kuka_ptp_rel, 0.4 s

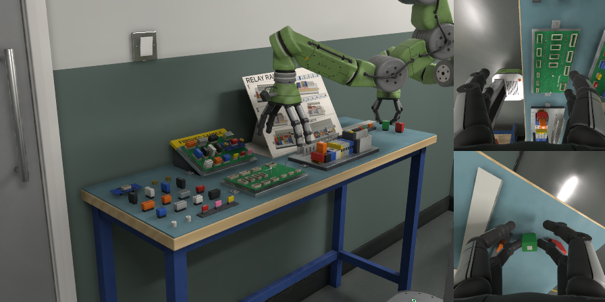R joints 18 -18 45 72 137 124 -90, 428 -314 39, 0 0 -100, -88 -48 0, 45, tips 18 -30 147, 18 30 146, -18 19 147, -18 -20 147. L joints 58 -23 71 66 119 150 -122, 279 518 164, 0 0 -100, 100 -4 0, 126, tips 18 74 147, 18 -74 147, -18 -74 147, -18 74 147. Torso joints 831. Base. Camera -622 1595 545, 69 -66 -29, -69 -72 -1

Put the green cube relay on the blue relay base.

R: PTP_REL {A1 -9.09, A2 -8.44, A3 9.92, A4 6.56, A5 -9.33, A6 13.92, A7 3.21}
R: GRIP(44.8)
L: PTP_REL {A1 0.06, A2 -0.02, A3 0.01, A4 0.01, A5 0.02, A6 0.00, A7 -0.05}
